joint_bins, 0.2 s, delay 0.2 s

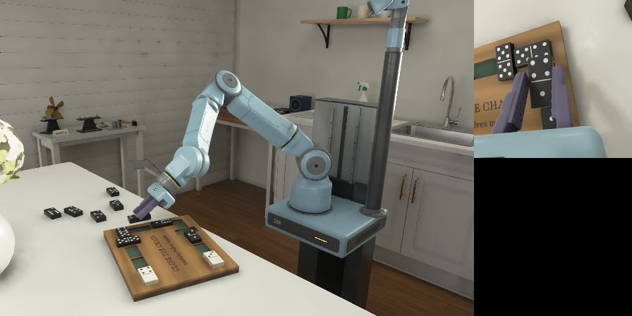R joints 48 50 57 108 65 -46 124, 692 -126 61, 77 -20 -60, -32 -94 -9, 27. Torso joints 517. Base. Camera 1201 719 488, -69 -67 -27, -70 72 3

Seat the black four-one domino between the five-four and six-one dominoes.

128 129 128 128 127 129 128 90 128 128 128 128
